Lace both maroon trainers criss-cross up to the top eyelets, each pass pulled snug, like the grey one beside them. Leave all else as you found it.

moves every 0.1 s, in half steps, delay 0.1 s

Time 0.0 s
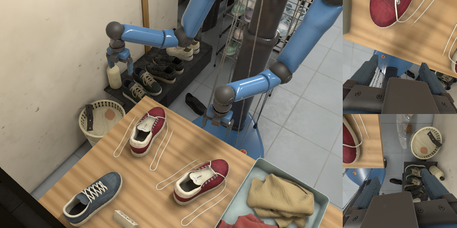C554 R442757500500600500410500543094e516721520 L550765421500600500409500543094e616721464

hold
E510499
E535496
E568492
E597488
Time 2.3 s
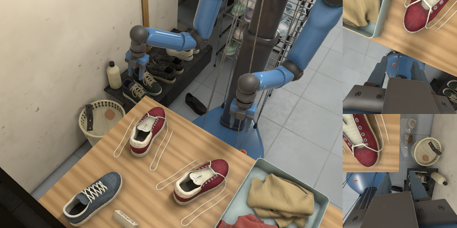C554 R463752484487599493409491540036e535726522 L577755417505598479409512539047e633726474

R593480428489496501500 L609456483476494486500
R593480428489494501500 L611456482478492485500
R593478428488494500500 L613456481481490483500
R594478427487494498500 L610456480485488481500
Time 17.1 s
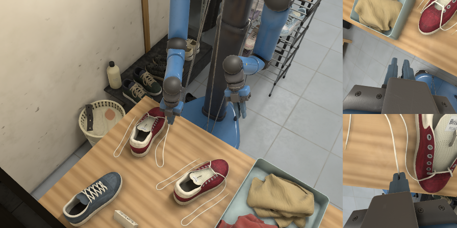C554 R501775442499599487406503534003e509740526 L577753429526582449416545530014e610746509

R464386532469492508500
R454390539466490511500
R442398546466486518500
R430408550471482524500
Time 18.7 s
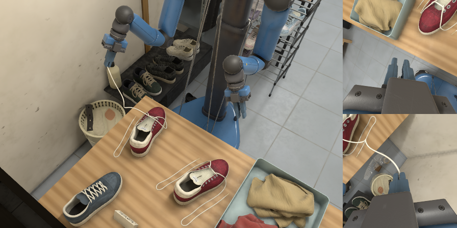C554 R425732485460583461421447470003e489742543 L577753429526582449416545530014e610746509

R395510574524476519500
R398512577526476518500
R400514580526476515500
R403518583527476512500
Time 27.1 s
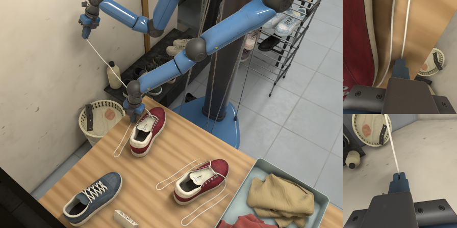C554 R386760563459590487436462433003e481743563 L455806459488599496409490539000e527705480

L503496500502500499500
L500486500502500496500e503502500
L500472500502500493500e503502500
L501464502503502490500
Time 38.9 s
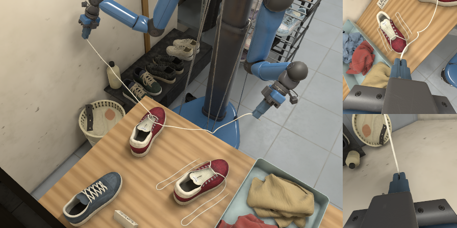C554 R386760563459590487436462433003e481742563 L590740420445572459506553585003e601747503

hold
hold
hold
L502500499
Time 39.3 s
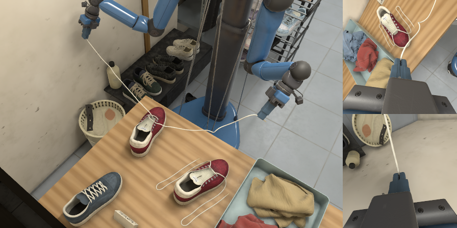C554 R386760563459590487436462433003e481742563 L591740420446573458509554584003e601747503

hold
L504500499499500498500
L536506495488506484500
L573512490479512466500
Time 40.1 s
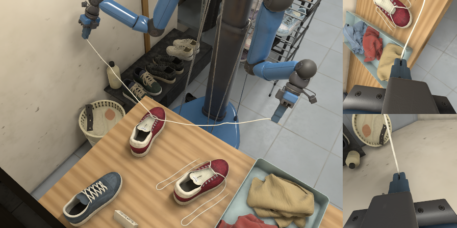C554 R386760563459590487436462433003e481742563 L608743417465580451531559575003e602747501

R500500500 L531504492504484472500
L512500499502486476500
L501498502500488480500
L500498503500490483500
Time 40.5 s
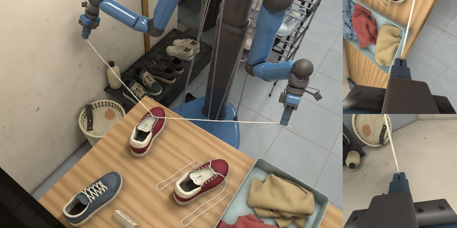C554 R386760563459590487436462433003e481742563 L616744415491586450536549579003e602747501

L501498502501490482500
R499498498 L501496502501490482500
R493492488501498502500 L501498502501488482500
R484484475502494503500 L501498502501488482500
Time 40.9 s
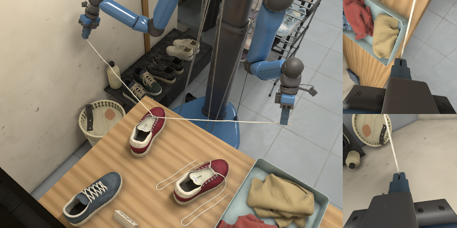C554 R386760563459590487436462433003e481742563 L616744415505587450537545582003e602747502

R473474460501490504500 L501498502501490482500
R464468449502486506500 L500498503500490480500
R461464444503486508500 L500498503500488480500
R459464443503486508500 L501496502501488482500
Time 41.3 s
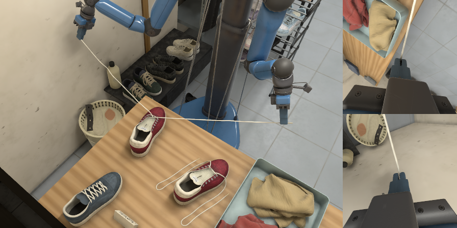C554 R380755555457589485442461428003e476740561 L616744416522585452536539585003e602747503

R459462443502486506500 L501496502501490482500
R461462444502486506500 L501496502501490482500
R462464446500486507500 L502496503501490482500
R464468449500488507500 L501496504501490482500
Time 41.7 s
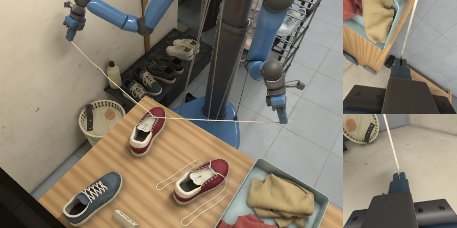C554 R371747542455588483452460422003e467735557 L616743416538581455533533588003e602747503

R473474460502490506500 L501496504501488482500
R482482473501494504500 L500496503500488483500
R492490486500496503500 L501498502499494488500
hold
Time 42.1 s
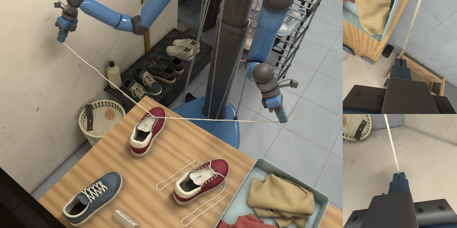C554 R365741533453586480460459418003e461731553 L616742417552575459530528591003e602747502

R501498502500500500500
hold
hold
hold
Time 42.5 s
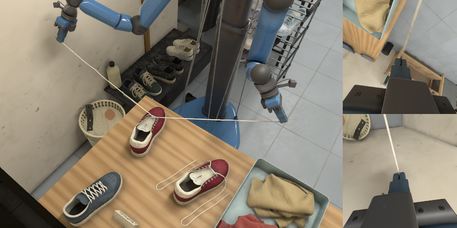C554 R365741533452586480461459418003e461731553 L617742417554574459530528591003e602747502

hold
hold
hold
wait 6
R512492483498508497500 L482506509492492506500
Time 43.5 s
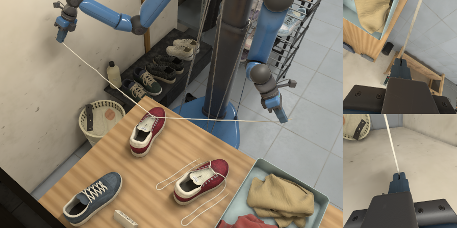C554 R365741533452586480461459418003e461731553 L616742417554574459530528591003e602747502

R527482462492516493500 L460514517484482515500
R543472440488526491500 L441522525474474525500
R557466422484534489500 L426528531468468534500
R572468416478540487500 L416530535470466543500
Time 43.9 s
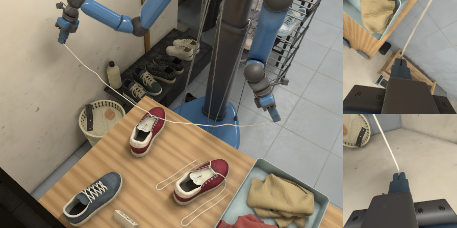C554 R372736523454587481447456428003e463732547 L606746421550574456511545589003e606747508

R583474417474546485500 L410530537473466550500
R595490426471548484500 L407528540478464554500
R603502435468550484500 L406526541482464556500
R609514445464550482500 L403526541489464558500
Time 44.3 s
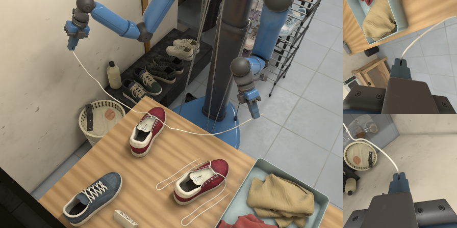C554 R391732505456587479422451461003e472736541 L587752430534581452469558575003e610746511

R611522451463548480500 L402526539497462562500
R612530456466548478500 L406524538510464563500
R610534457466550475500 L412524539521468564500
R607540457467554470500 L416526541527470562500
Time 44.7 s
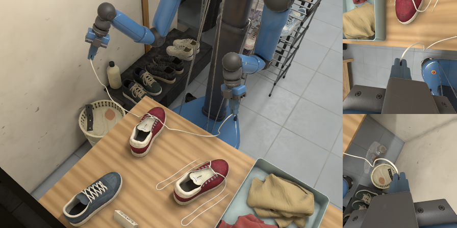C554 R412736496459587473410457500003e485741542 L568757437512589457432539562003e611746509

R603548460471558464500 L418528544530468560500
R595556463476562461500 L413536551535464556500
R586560465480564460500 L409544559537460552500
R576566468484566459500 L414554565539456546500
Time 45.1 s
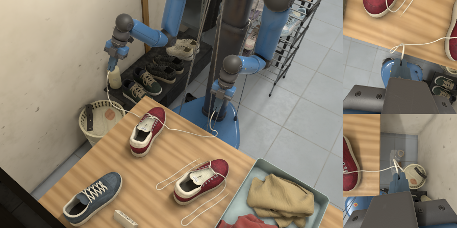C554 R434746487467590470413484547003e498745547 L550763447479595476411492544003e612746511

R570570470490570460500 L419558566543456543500
R564568469494572465500 L428556564543458537500
R558562467497574472500 L439550556540462530500
R550556463498576484500 L456536541531472522500
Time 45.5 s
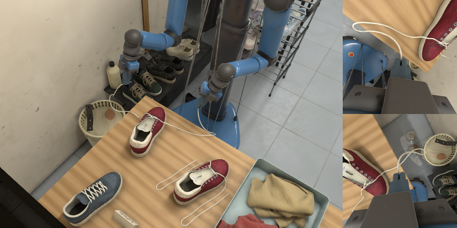C554 R452763479480596478455511589003e504746549 L531777462454589495411454501003e619744514

R542552456498576494500 L472524526522482513500
R535546451493574508500 L487512512
R530542447489570518500 L495502504504498502500
R527540447481564524500
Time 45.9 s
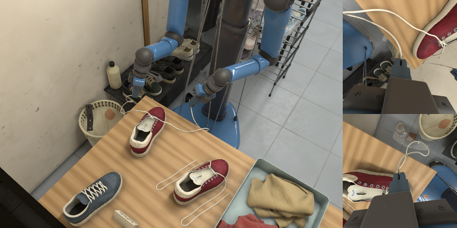C554 R460773471473596488503514599003e505746546 L526781467447585501416448484003e620744514

R525536446474558529500
R520528457475542524500
R513518470479526516500
R505508486489514508500 L500500500
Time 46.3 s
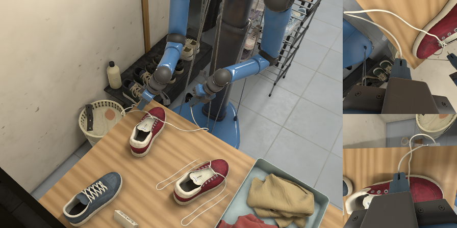C554 R465781459449586489540535585003e509745543 L526781467447585501416448484003e620744514

hold
R500500500
hold
hold
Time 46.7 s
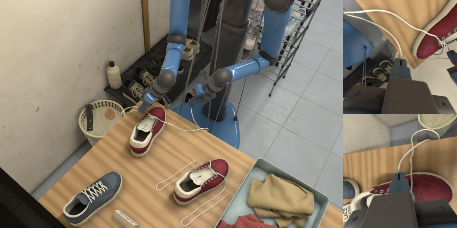C554 R466782458447584488542538582003e509745543 L526781467447585501416448484003e620744514

hold
R501498502505506514500
R504496502512512526500
R506496501517514530500
R506496498516514528500
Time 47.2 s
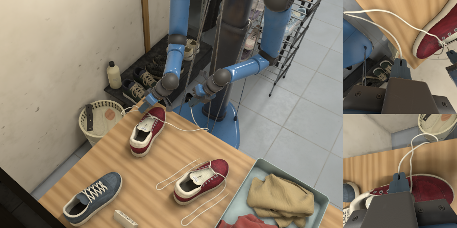C554 R466782458439579494542539582003e510745540 L526781467447585501416448484003e620744514

R504500499509508518500
R503504498
R500506497
R500506497
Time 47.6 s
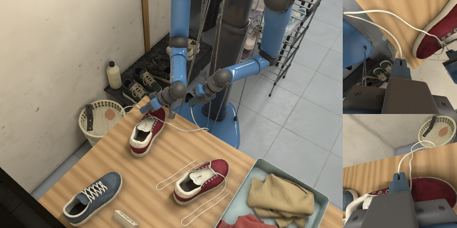C554 R467782457428569504542539582003e511744535 L526781467447585501416448484003e620744514

R502506496
R505506494499500498500
R505506494496496491500
R504508495494494485500
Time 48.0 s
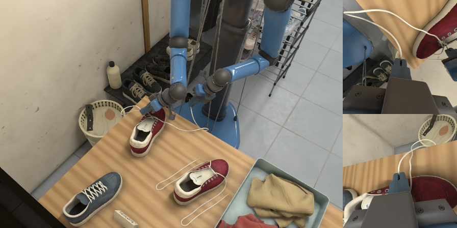C554 R467783456429570504542539582003e511743534 L526781467447585501416448484003e620744514

R503508498493494488500
R505506496
R506506495499498498500
R505504494499498496500
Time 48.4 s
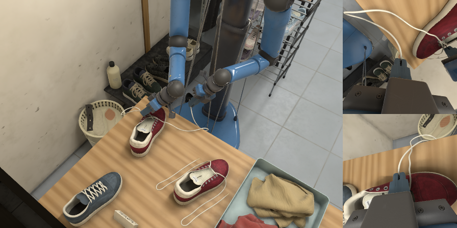C554 R469785455434575498542539582003e511744536 L526781467447585501416448484003e620744514

R501506494495494486500
R496504498489490478500
R498504501490492483500
R498502501
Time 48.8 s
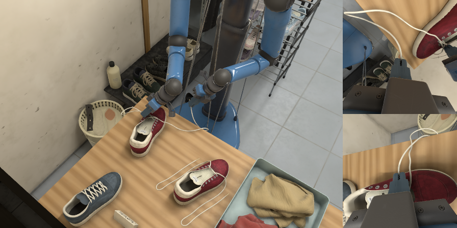C554 R469786455442581492542538582003e510744539 L526781467447585501416448484003e620744514

hold
hold
hold
hold
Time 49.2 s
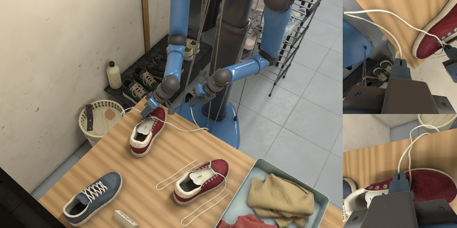C554 R469786455444582490542539582003e510745540 L526781467447585501416448484003e620744514

hold
hold
R499502498500500500510
hold
hold
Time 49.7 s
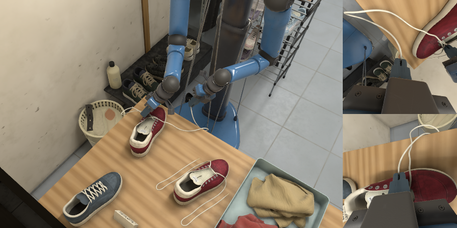C554 R469786455444583490542539582003e510745540 L526781467447585501416448484003e620744514

hold
hold
hold
hold
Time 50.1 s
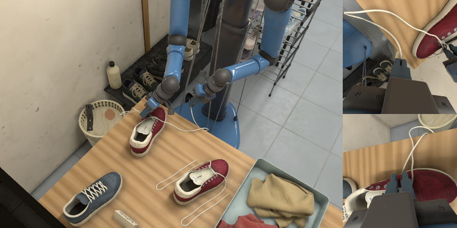C554 R469786454444582490542539582013e510745540 L526781467447585501416448484003e620744514

hold
hold
hold
hold
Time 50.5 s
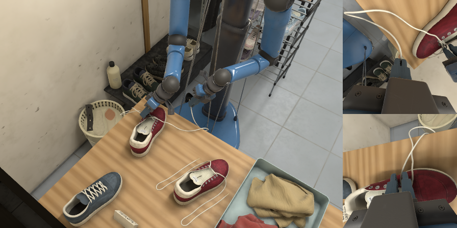C554 R469786455444583490542539582013e510745540 L526781467447585501416448484003e620744514

hold
hold
hold
hold
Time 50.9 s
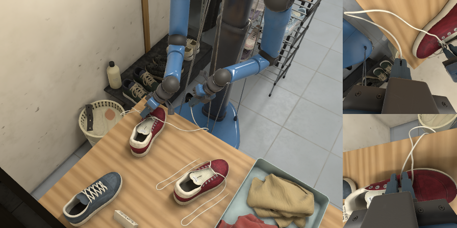C554 R469786455444583490542539582013e510745540 L526781467447585501416448484003e620744514

hold
R500500500
hold
hold
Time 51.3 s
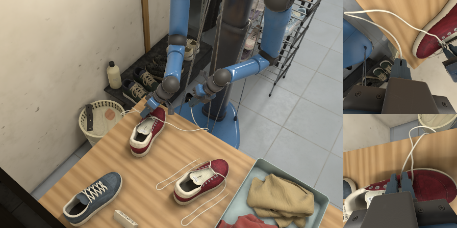C554 R469786455444583490542539582013e510745540 L526781467447585501416448484003e620744514

hold
hold
hold
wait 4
R497496500506490515500
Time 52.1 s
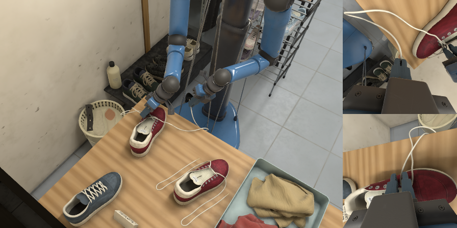C554 R469786455444582490542539582013e510745540 L526781467447585501416448484003e620744514

R495492496510480527500
R498494497507484520500
R500498497502494506487
hold
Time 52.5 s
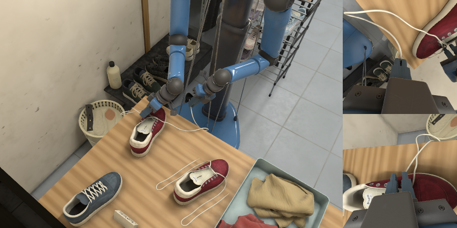C554 R468785454435575488529539588013e511745541 L526781467447585501416448484003e620744514

hold
hold
hold
hold
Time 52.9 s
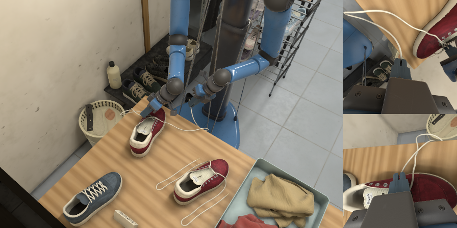C554 R468785454435575488529539588002e511745541 L526781467447585501416448484003e620744514

R500498500500502500500
R501498502501510502500
R502498503501520504500
R504498502502524506500
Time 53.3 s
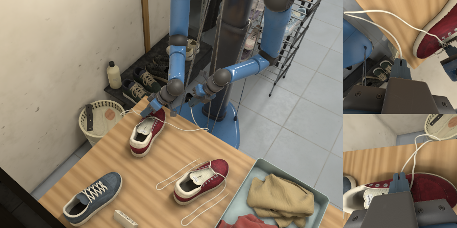C554 R468785454433574494535539585002e511744538 L526781467447585501416448484003e620744514

R504498502502522503500
R503500500501514502500
R502500496
R504502495
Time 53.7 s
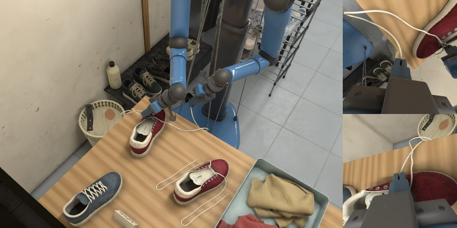C554 R469785454432573502544538581002e511743533 L526781467447585501416448484003e620744514

R505502496499498498500
R500504497493494488500
R499506498488490477500
R497504500490492483500
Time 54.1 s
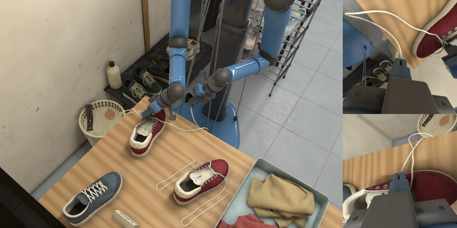C554 R469786454438579496544539581002e510744536 L526781467447585501416448484003e620744514

hold
hold
hold
hold
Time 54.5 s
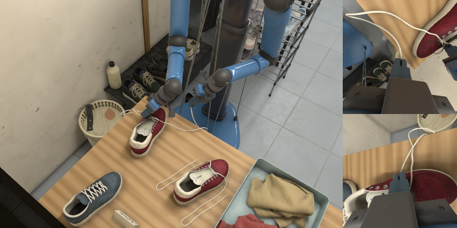C554 R469786454441580494544539581002e510744537 L526781467447585501416448484003e620744514

R499502498500500500510
hold
hold
hold
hold
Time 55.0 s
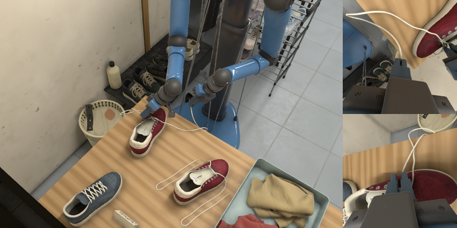C554 R469786454440580493543539581012e510744537 L526781467447585501416448484003e620744514

hold
R500490507502498499500
R500470517505496496500
R493458530512484486500
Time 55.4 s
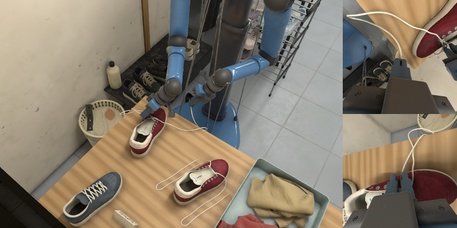C554 R469785454441580494543538582012e510744537 L526781467447585501416448484003e620744514

R479458546523466470500
R469462556526450461500 L494494495501496494500
R467466560520440460500 L485484484502490486500
R467472560512434463500 L470470467505478474500
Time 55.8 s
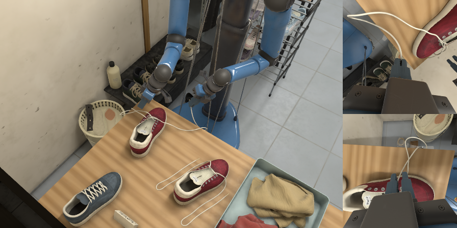C554 R465776463459591493528519594012e507745542 L525781467448585501416449483003e619744513

R470480560505430464500 L458458454507462462500
R476496561495428464500 L450458450504446459500
R481514564487428462500 L448472454500438460500
R488530567477434462500 L448490461494434465500
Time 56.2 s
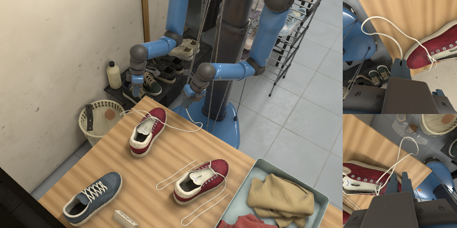C554 R459773479497598482475517595012e503746550 L516773457476597492416475452003e591746495

R492540566465446464500 L452504469487434470500
R497538555464462469500 L454516475480436473500
R499528536471476482500 L452526476472438476500
R499516518481488492500 L452530479467442482500
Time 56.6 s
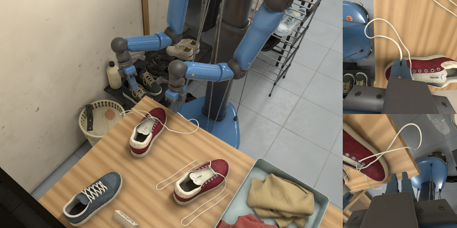C554 R457780491529589465452545575012e504746555 L506774450503598478440485422003e575742490

R500506507 L454530479462448486500
L462526483466460491500
L473520488474474495500
L485512494484486499500
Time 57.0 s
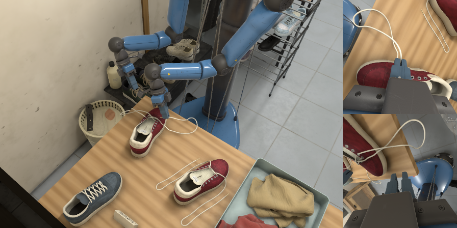C554 R457782493534585459450553569012e505747556 L496780446527587459471467410003e557734490

hold
L503500500500500500500
hold
hold
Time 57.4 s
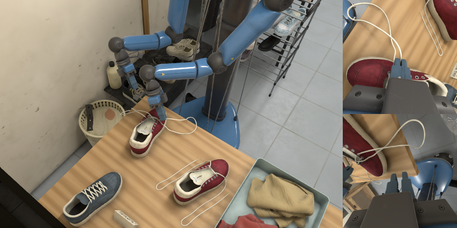C554 R457782493534585460450553569012e505747556 L494782445530584455476461411003e554733490

hold
L497500502496494485500
L496498505491486472500
L495496506490486470500
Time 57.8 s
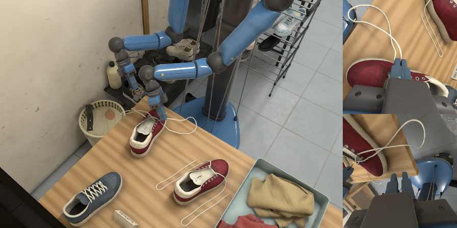C554 R457782493534585460450552569012e505747556 L494782445535582455476462411003e551731489

L494498509492488473500
L496498505496490481500
L498502501498496491500
L499506498
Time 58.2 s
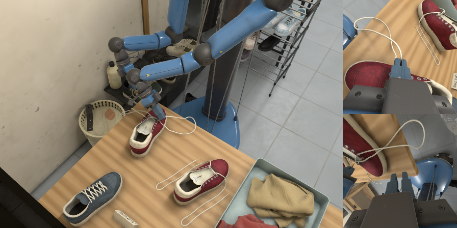C554 R457782493534585460450553569012e505747556 L493781447555570454476461411003e536718488

L499506498
L496506498
L494506499
L492506499501502504500
